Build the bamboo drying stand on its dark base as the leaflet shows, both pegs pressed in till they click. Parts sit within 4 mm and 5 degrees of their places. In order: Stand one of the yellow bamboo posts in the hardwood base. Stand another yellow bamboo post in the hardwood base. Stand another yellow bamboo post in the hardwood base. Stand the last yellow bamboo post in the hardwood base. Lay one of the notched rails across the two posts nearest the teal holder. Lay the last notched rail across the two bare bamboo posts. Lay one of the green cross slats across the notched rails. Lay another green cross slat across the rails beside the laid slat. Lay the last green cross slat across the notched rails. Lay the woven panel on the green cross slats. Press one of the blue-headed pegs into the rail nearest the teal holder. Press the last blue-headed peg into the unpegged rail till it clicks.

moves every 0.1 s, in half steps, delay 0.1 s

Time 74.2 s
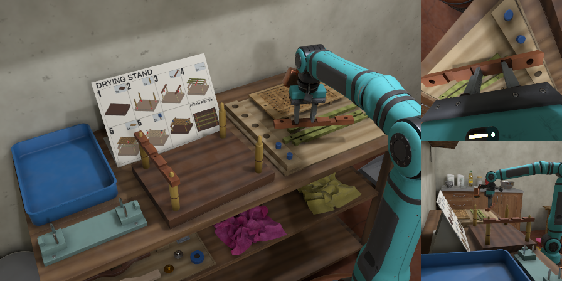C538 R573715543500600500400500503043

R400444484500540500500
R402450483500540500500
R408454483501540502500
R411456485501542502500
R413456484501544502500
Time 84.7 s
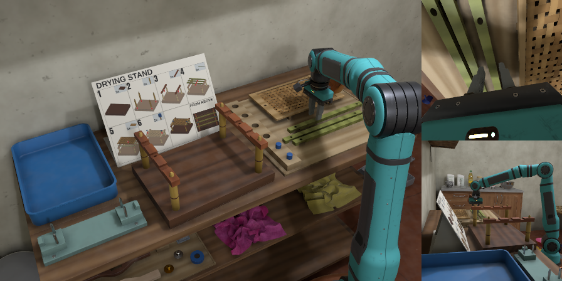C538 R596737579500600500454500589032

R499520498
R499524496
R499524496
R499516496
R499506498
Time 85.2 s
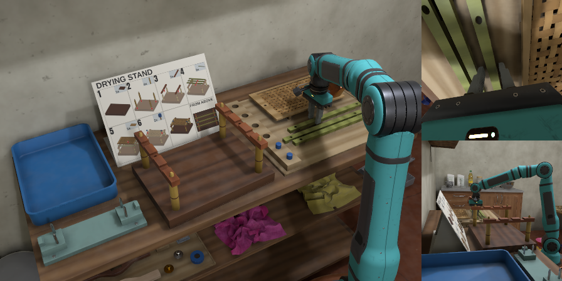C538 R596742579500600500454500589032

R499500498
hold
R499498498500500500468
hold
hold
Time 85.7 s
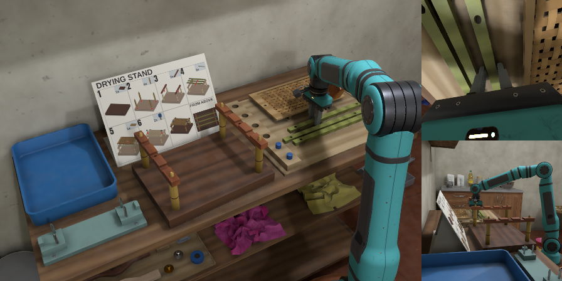C538 R596744579500600500454500589020

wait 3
R499486498
R499474498
R499450498
R497428497
R485406490
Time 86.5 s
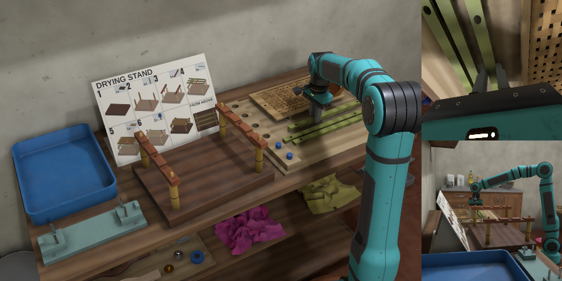C538 R596738579500600500454500589019

R471394483500498500500
R447394473
R430404463500498500500
R413418455500498500500
R405430449
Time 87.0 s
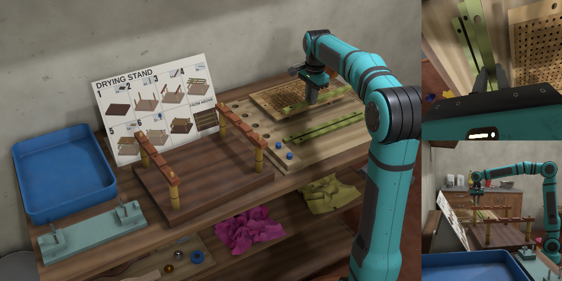C538 R585715574500600500453500588019

R399440449
R396450445
R394456444
R392460444500498500500
R390466445
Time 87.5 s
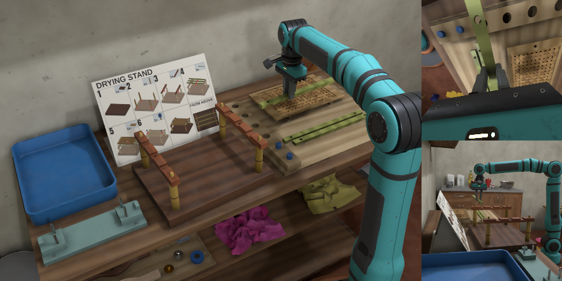C538 R561703562500600500452500588019

R389470443
R389474443
R389476443
R389478443499498502500
R389480443
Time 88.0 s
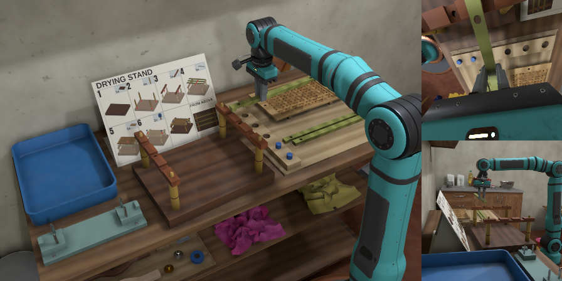C538 R535697549501600501452500588019

R389482441
R387484442
R387486442
R387486444
R387488444
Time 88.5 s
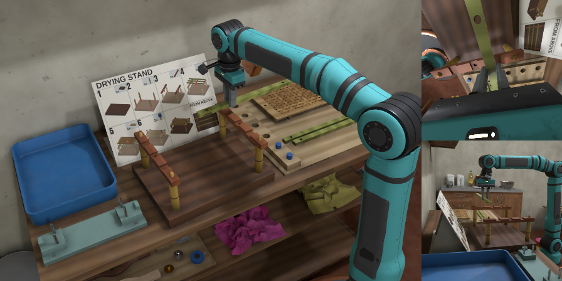C538 R509693536500600500451500587019

R387490444
R389494441
R389500443
R392510444
R397520447499498502500
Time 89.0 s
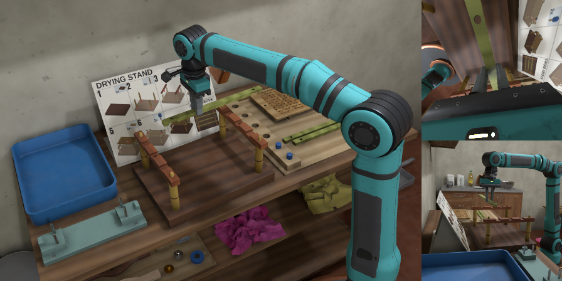C538 R483691523500600501451500587019

R418536458
R443544472
R471544485
R490532494500500500500
R501516498
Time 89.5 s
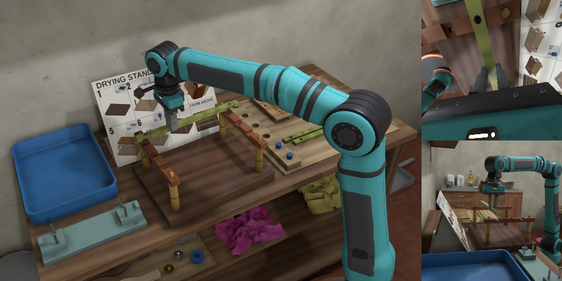C538 R467700516500600500450500587019

R502506499
hold
hold
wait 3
R504496501
R506496500
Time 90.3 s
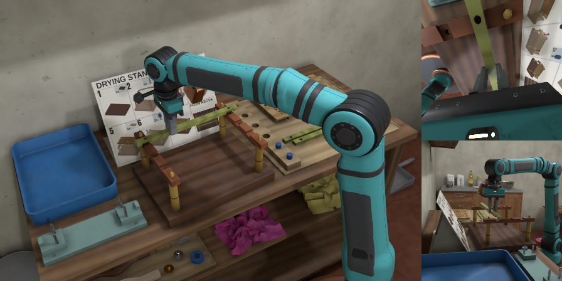C538 R467702516500600500450500587019

hold
hold
hold
R502498499
R502502499
R502504499
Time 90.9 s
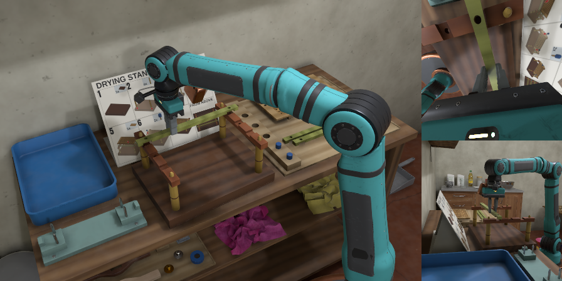C538 R468702516500600500450500587019

R504508499
R504508499
R504508499
R502508499
R502508499
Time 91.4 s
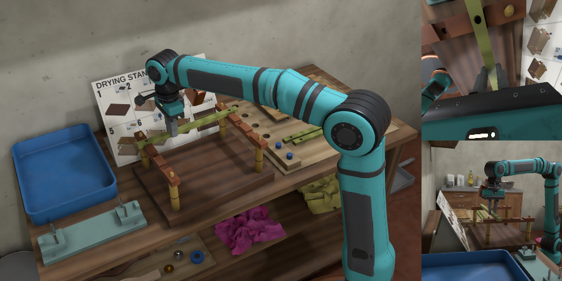C538 R468705516500600500450500587019

R502508499
R502506499
R502504499
hold
R504500499
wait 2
R502496499
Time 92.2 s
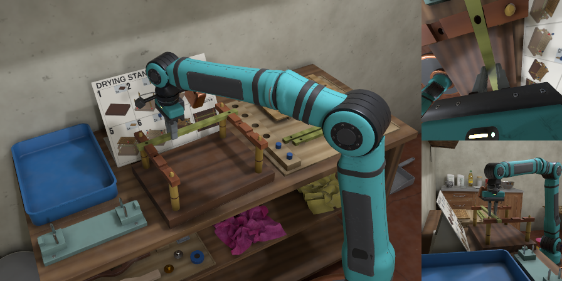C538 R468707516500600500450500587019

hold
hold
hold
R504498499500500500515
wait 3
R502496499
R502490499
R502480499
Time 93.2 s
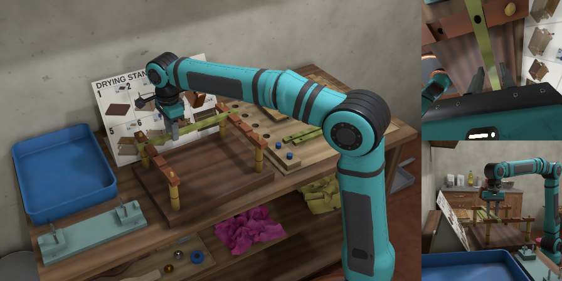C538 R468707516500600500450500587034

R506466500
R511452501
R534450510
R560458521
R588474534
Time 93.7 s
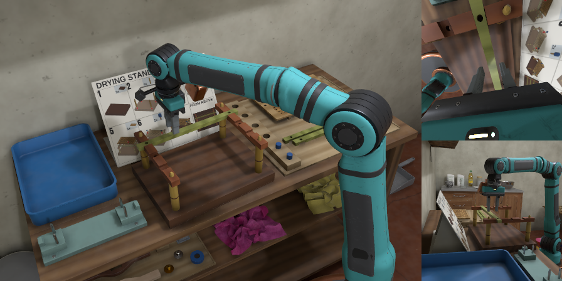C538 R471698517500600500450500587034

R604488540500502500500
R616498545
R620500546
R620504546
R618504547
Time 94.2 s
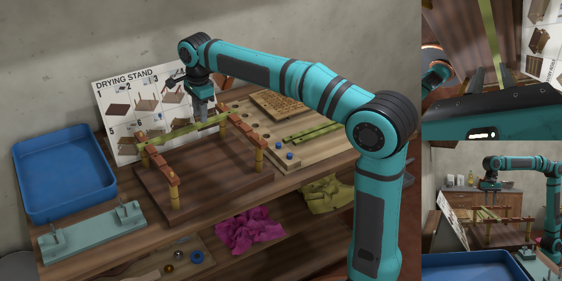C538 R496697527499600500451500587034

R618506547
R620508546
R620510544502502499500
R618512545
R618514547
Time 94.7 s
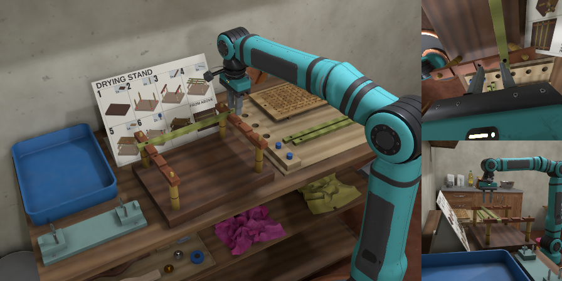C538 R523699538499600500451500587034

R618518547
R618520547
R616524545501502498500
R616528545
R613530544501502498466
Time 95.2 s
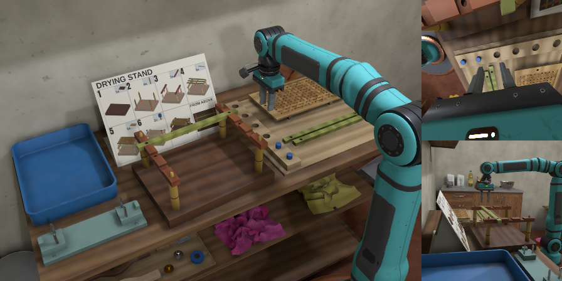C538 R550704548499600500452500588034

R613538544
R609544543
R607554541
R600564539501502498500
R588578534
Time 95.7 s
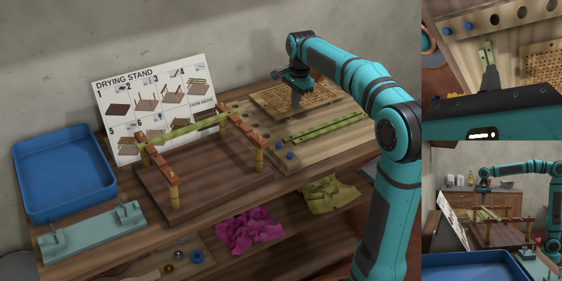C538 R576714558499600500453500588000

R572586528501502498500
R551588519
R528578511502502499500
R512558505
R502538499
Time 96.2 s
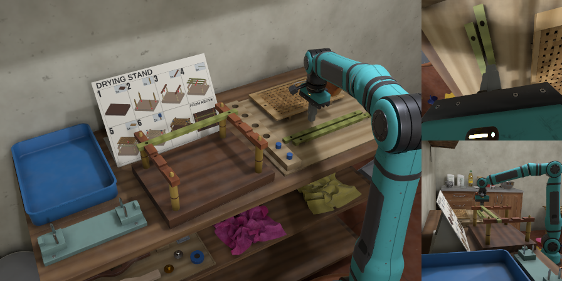C538 R589733564499600500454500589000

R499518498
R499508498
hold
hold
hold
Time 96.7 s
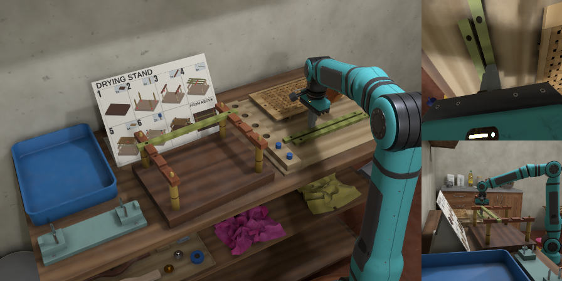C538 R590738564500600501454499589000

hold
hold
R499498496
R497498497
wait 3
R499502496
R499508496
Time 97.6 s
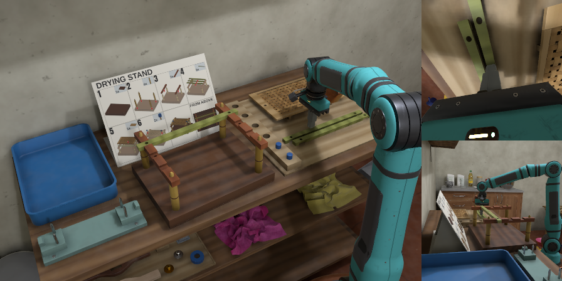C538 R589738564500600501454499589000

R499514498
R499514498
R499510498
R498506499
R495504505
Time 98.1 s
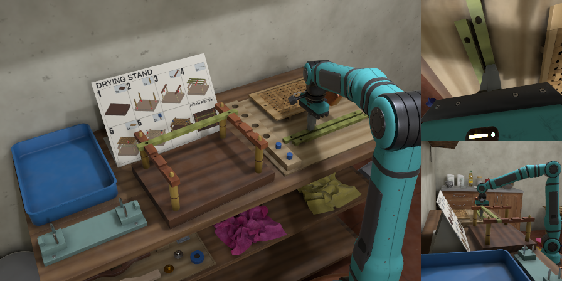C538 R589741564500600501454499589000

R492502510
R490502517
R490500517
R492498510
R497494503500502500531
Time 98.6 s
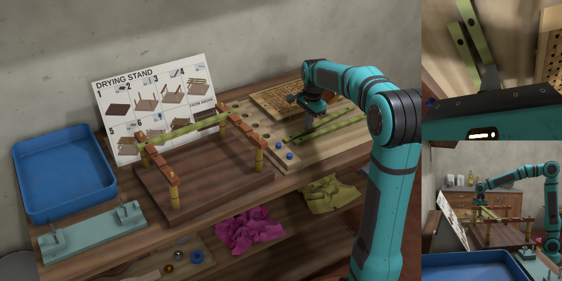C538 R587741567500600500454500589000

R501488496
R503484495500500500500
R502482493
R502484493
hold
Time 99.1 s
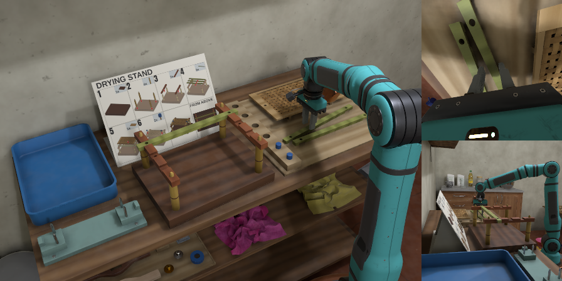C538 R588738566500600500454500589031

hold
hold
R499498498500496500500
R498500499500492500500
R498504499500484500500
R498506501500480500500
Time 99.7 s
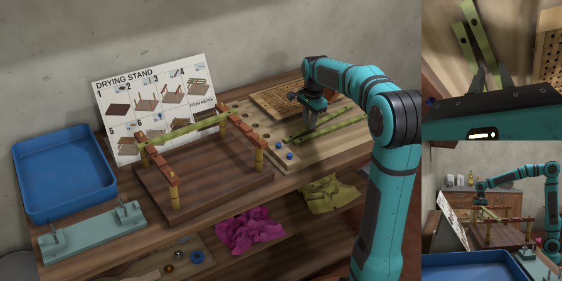C538 R588738566500600500452500587031

R498514501500482500500
R498520499500486500500
R498522499
R499516498
R499508498
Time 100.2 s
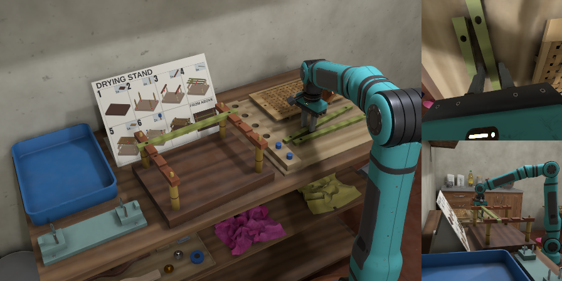C538 R587743567500600500442500581031

hold
hold
R499496498500500500469
hold
hold
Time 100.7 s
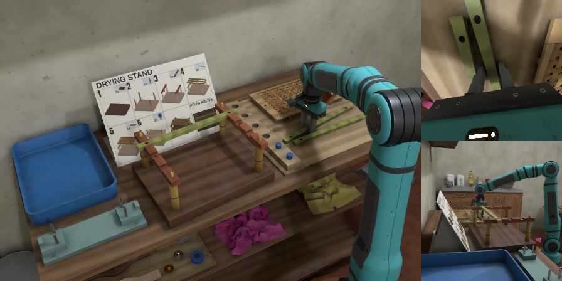C538 R587743567500600500442500581020

hold
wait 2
R499488498
R499474498
R499452498
R501430498
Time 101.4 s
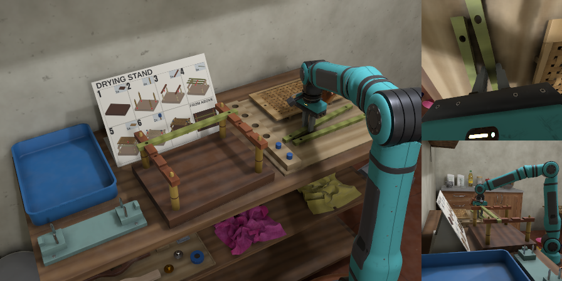C538 R587741567500600500442500581019

R499406498
R499388498
R497384497
R492392492
R469406479500502500500
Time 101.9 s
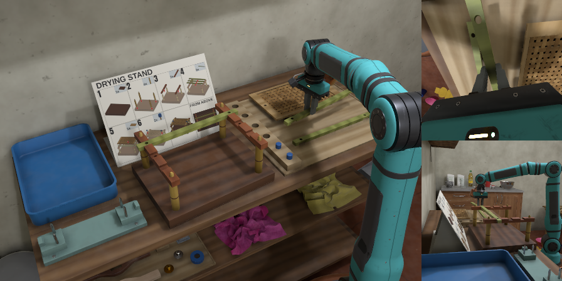C538 R587718566500600500442500581019

R445418465500504500500
R420434451
R406450443500502500500
R396466439500502500500
R393472436
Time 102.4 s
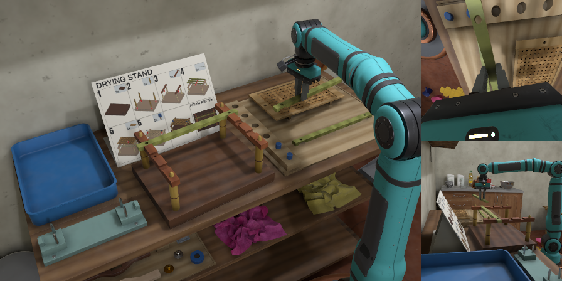C538 R571702557500600500444500583019

R393480436
R393486434499502502500
R393490434
R393490434501502502500
R393492436500502500500
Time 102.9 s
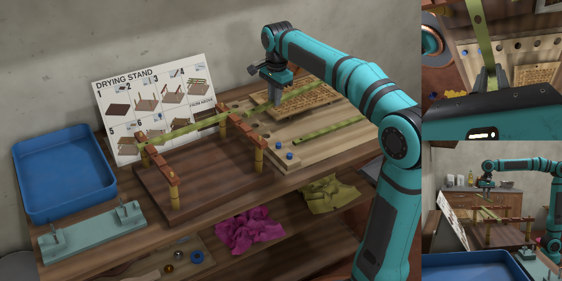C538 R546698543500600500445500584019

R393492436
R393492436498504501500
R393492436
R393492434
R391492436499502502500
